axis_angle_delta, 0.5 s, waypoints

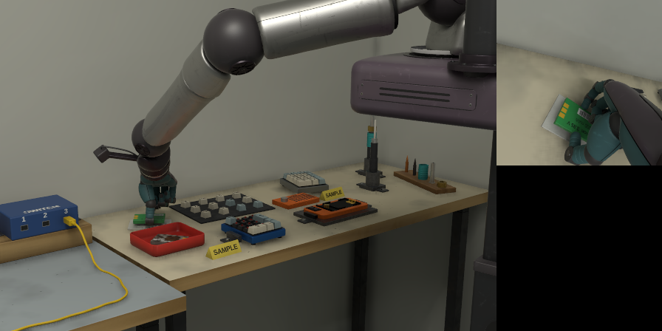R 671 98 830, 0 0 -100, 69 -73 0, 24, tips 16 20 107, 17 73 108, 6 44 68, -10 40 60, -21 40 54. Base. Camera -442 1091 1311, 63 -74 -24, -76 -65 0

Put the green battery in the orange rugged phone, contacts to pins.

position: 0.0 -0.1 2.9; rotation: -0.95 -0.30 -0.11 0.1; gripper: 0.9; thumb: 0.2 1.7 -0.6; index: 0.2 -1.6 -0.7; middle: 0.0 0.0 -0.4; ring: 0.0 0.1 -0.3; little: 0.0 0.1 -0.3
base: 0.0 0.0 0.0
